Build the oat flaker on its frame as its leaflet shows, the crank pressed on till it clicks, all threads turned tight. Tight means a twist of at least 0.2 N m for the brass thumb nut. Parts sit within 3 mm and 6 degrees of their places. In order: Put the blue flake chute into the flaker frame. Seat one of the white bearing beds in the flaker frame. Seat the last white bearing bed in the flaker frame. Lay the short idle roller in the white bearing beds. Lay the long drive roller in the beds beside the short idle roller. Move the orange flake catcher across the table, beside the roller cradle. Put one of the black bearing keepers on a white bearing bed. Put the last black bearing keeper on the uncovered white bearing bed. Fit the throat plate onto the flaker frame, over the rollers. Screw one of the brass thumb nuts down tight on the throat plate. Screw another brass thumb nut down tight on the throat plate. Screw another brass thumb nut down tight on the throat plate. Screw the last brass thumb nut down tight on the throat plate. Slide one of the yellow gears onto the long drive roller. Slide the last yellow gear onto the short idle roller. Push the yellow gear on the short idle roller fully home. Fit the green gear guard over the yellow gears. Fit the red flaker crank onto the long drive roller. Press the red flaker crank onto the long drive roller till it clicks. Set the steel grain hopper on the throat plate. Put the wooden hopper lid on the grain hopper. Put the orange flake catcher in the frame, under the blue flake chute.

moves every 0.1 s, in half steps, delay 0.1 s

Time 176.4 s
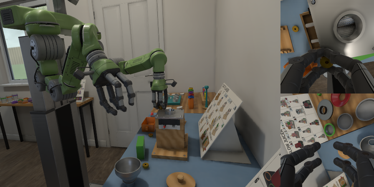C512 R484534369543581460441559555024t518480646i518520647m482520646r482480647e413529437 L521568469500600500451500413000t519500643i518491647m482496646r482505646e461512517

L499498502499380498500t500515504i500489502
L497500503500374500500i500491501m500493501
L497500503500376500500t500502500i500497500r500502500
L499498502500376500500m500499500
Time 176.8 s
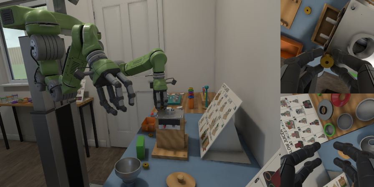C512 R484534369543581460441559555024t518480646i518520647m482520646r482480647e413529437 L521568469500600500524500403016t519516647i518485646m482485647r482515647e461517517

L499500502500376500500t500499500
L499500502498376501500
L499500502498376501500
L499498502500376500500
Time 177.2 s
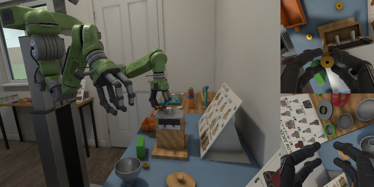C512 R485534369543581460441559555024t518480646i518520647m482520646r482480647e413529437 L522568469500600500591500458016t519516647i518484646m482484646r482516647e462522516

L499498502500376500500
L498498501500376500500
L499500502498374501500
L499498502498376501500e503508497
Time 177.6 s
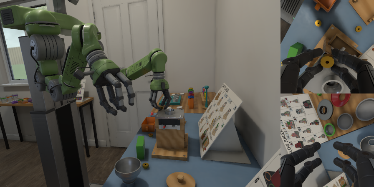C512 R484534369543581460441559555024t518480646i518520647m482520646r482480647e413529437 L522568469501600500590499544016t519516647i518484646m482484646r482516647e463527515

L499498502501376502500
L497498503501376502500e505498497
L499500502500376500500e502500499
L499498502498376499500t500497500i500502500m500502500r500497500e502498501
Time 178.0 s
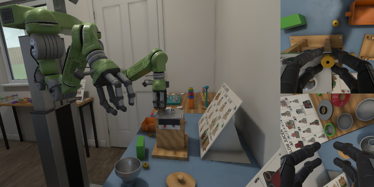C512 R484534369543581460441559555024t518480646i518520647m482520646r482480647e412529437 L521568469500600500521500598016t519516647i518484646m482484646r482516647e464528515

L499500502500376500500t500495500i500504500m500505500r500495500e502502499
L499498502500376500500t500495500r500495500e504500499
L499498502500376500500t500495500i500504500m500505500r500495500e502498499
L499498502498384501500t500495500i500504500m500505500r500495500
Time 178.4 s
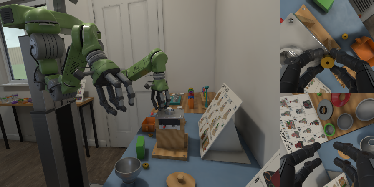C512 R484534369543581460441559555024t518480646i518520647m482520646r482480647e412529437 L521568469500600500438500578009t519511647i518486646m482487647r482512647e464528515

L497500503498424501500t500495500i500504500m500505500r500495500
L497498503t500495500i500504500m500505500r500501500
Lt500497500i500504500m500501500r500502500
L499498502500500500500i500505501m500499500
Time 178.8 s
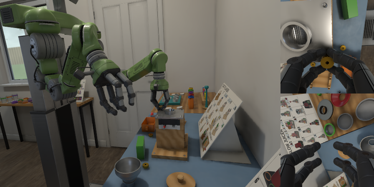C512 R485534369543581460441559555024t518480646i518520647m482520646r482480647e412529437 L521568469500600500406500533000t519506647i518491646m482491647r482508647e464529515

Lt500498499i500502499m500503499r500498499
L499498502500502500500t500487493i500517491m500520491r500481491
L499498502500512500500t500480489i500526484m500529484r500472485
L498498501499552498500t500477486i500530480m500531480r500470481
